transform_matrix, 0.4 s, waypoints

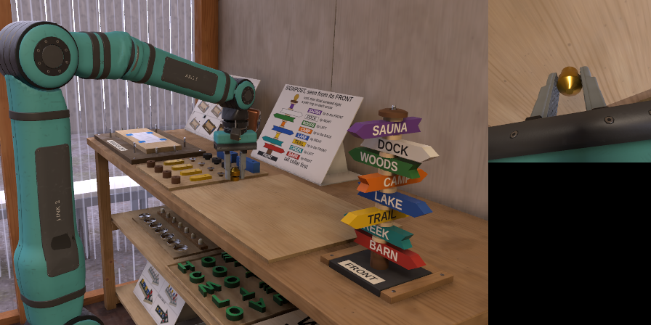R 586 87 894, 0 0 -100, -91 40 0, 29. Camera -241 -982 1288, 61 75 -26, 78 -62 1
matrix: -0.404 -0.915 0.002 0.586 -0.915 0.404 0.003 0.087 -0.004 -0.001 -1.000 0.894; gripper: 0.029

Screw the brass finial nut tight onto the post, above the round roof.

matrix: -0.231 -0.973 -0.001 0.577 -0.973 0.231 0.003 -0.035 -0.002 0.001 -1.000 1.005; gripper: 0.000
